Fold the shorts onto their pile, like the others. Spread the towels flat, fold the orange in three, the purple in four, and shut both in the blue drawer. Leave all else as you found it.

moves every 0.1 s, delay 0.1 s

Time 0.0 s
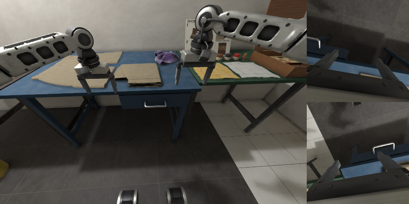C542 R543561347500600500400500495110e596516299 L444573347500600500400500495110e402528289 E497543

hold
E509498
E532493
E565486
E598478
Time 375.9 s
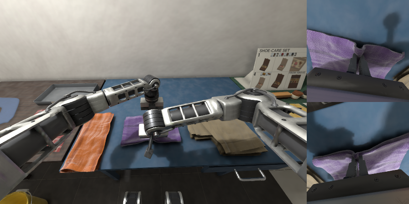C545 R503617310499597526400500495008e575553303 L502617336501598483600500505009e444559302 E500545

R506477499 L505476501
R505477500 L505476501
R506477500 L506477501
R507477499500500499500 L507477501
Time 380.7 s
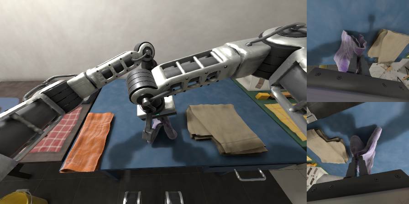C545 R514584310535590527407536501007e562518307 L513584337538591485593463508009e434552304 E500545

R499500499500501492500e478485497 L499500501500499492500
R499500500500501494500 L499500502500499494500
hold
hold
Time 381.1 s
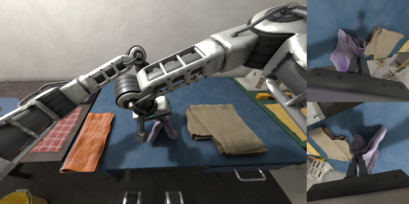C545 R513584310545585527411546502007e556514306 L512584337547587485588454508008e431555302 E500545

R500500499
L500501501
hold
hold
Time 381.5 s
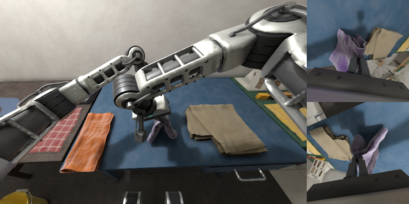C545 R513584310545585527411546502007e556514306 L512584337547587485588454508008e431555302 E500545

hold
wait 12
R500504499e497497499 L500503501
R499506499e496500500 L499506501
R498509499 L498509501
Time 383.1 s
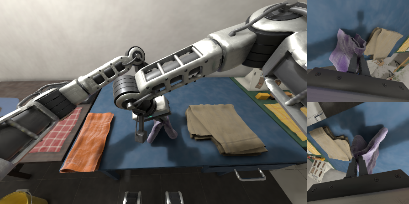C545 R513585310545585527411546502007e556513306 L512585337547587485588454508008e431555302 E500545

R497511500 L497510502
R495511500 L495511502
R493510499 L493511501
R489509499 L489509501
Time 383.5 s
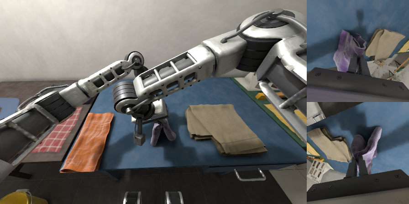C545 R511589310545585527411546502007e553516307 L510589337547587485588454508008e429557301 E500545

R487508499 L486507501
R486505499 L486504501
R486503498 L486503500
R485501498 L486502500
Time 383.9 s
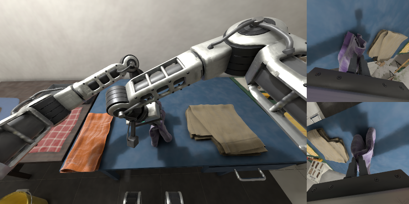C545 R506591310545585527411546502007e548518306 L505591336547587485588454508008e425559299 E500545

R485501499500500501500 L485501500500500501500
R485501499 L485501501
R485501499500500501500 L485501501500500501500
R486501498500500501500 L486501500500500501500
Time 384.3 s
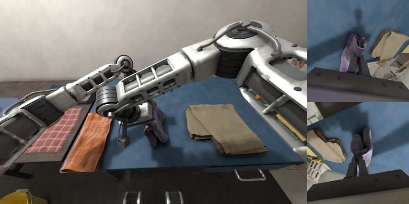C545 R500591310544586527411545502007e542519306 L499592336546587485589455508008e421558297 E500545

R488501499500500502500 L487501501501499501500
R490501499 L490501501501499501500
R493501499 L493500501500500501500
R496501499
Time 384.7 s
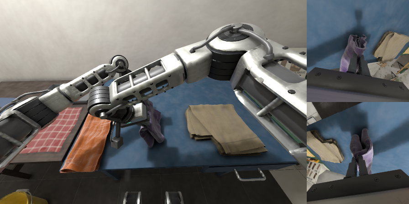C545 R496591310542586527410543502007e540520305 L495592336545588485589456508008e418558296 E500545

hold
hold
hold
hold
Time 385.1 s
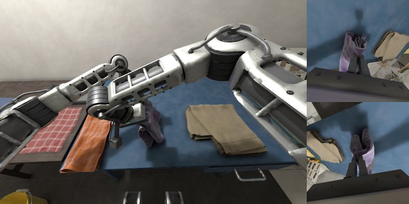C545 R495591310542586528410543502007e540520305 L494592336544588484590456508008e418558296 E500545

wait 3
L499501502
R496501500499500501500 L496502501501499501500
R493502499499500502500 L493503501501499502500
R488504499500500503500 L488504501500500503500
R485506499500500503500 L485505501500501503500
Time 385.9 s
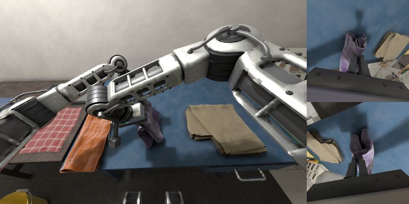C545 R494592310541587527409542501007e538521305 L492592336543589485590458508008e417558296 E500545

R482507498500499504500 L482506500500500504500
R480508498499499505500 L480508500500500505500
R480509499499499505500 L480510500500500505500
R480511499500499505500 L481511500500500505500
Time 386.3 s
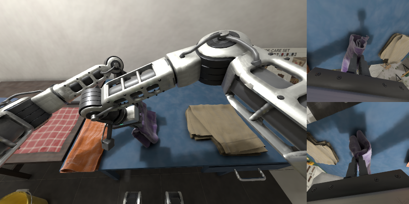C545 R486595309536590527407537500007e534523304 L485595335538591484593463508008e413557294 E500545

R481512498500500505500 L482512500500500505500
R482512498500500505500 L482512500500500504500
R482514499499499505500 L482513501500500504500
R482515499499499504500 L483515501501500504500
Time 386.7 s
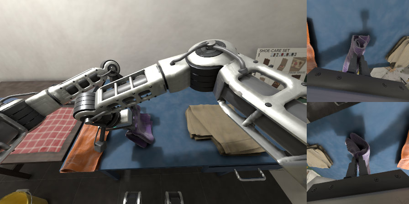C545 R479599309530591527405531500007e530527302 L477600335532593484595469507008e410558292 E500545

R484516499500499504500 L484516500501500504500
R484516498500499505500 L484516500500500504500
R484516498500499506500 L484516500500500505500
R484517498499499506500 L485516500500501506500
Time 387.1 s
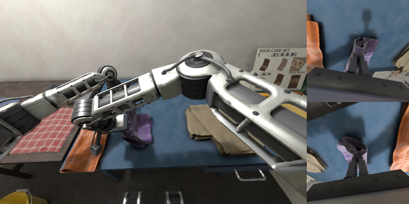C545 R473605309525593527404527499007e527530301 L472605335527595484596473507008e408558290 E500545

R484517498499499507500e497518498 L486516500500501507500
R485517499499499507500e501521499 L486517501500500507500
R485517499500499508500e502520499 L486517501500500507500
R485517498500499507500 L485517500500500507500
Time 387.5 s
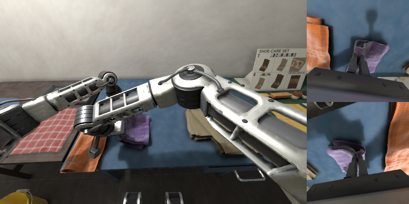C545 R466613308516595527401517497007e526539300 L465613335517597483598483506008e408560289 E500545

R486515498499499506500 L487514500501501505500
R488513498499499504500e497513496 L488513500501501504500
R490510499500500503500e498515496 L491509501
R493507499500500502500e500513497 L494506501500500502500
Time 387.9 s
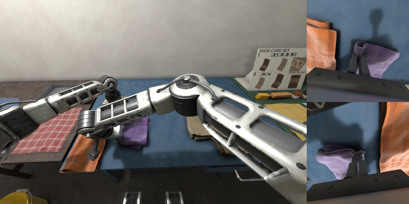C545 R461619308509596526401510497007e524545298 L459619334511598483599490505008e407560288 E500545

Re500510498 L496503501
R498501499
hold
hold
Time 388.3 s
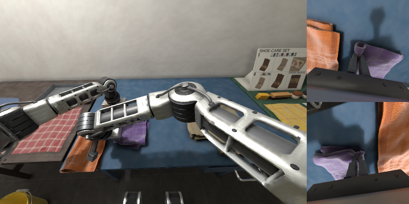C545 R460620308508596527401510497007e524547298 L458620334510598483599491505008e407560288 E500545

R498501498500499503511 L500500501500500502510
R498501498499499505525 L500500501500500504524
R499500499499499506500 L500500500500500505500
R499500501500500505500 L500500499500500505500
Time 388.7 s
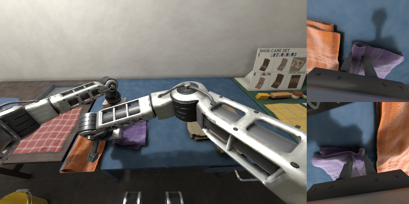C545 R459620308503597526400504496032e527547299 L458620334505598483600496505032e408560290 E500545

R497500500500500505500 L498499500500500505500
R496500500500499505500 L496499500500501504500
R493498500500499505500 L493499499500501504500
R491496500500499504503 L492497499500500505503
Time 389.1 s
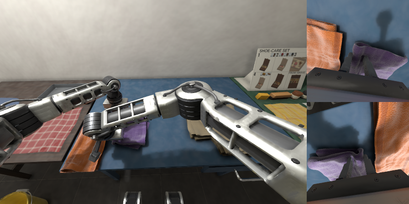C545 R458619308496596526400497495032e529547300 L456620334498598483600502504032e409559290 E500545

R491494500500499504500 L491493500500500505500
R492490500500500504500 L492490500499501504500
R494484500500500503500 L494485499
R497479500500500501503 L497479499500500501503
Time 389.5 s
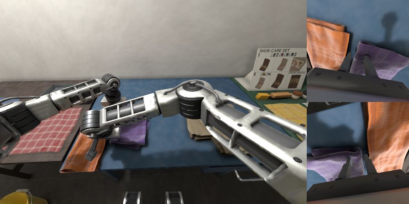C545 R454615307490596526401491494035e529546301 L453615334493598482600508504035e408557291 E500545

R503474500500500498500 L502472500501499499500
R508470500500500496500 L508469501500500497500
R513468501500501496500 L513468501500500496500
R515470501500501497500 L515470501500500497500e503483508
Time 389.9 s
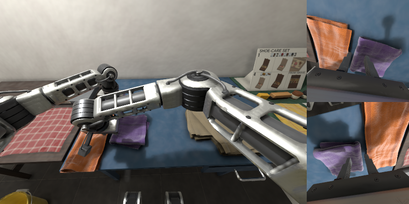C545 R457602308494596526400495495038e531539303 L456603334496598483600505504038e407552292 E500545

R515477501500500497500 L515478501500500497500e503485507
R514486501500500496503 L514486500500500496503
R508494500 L508494500
hold
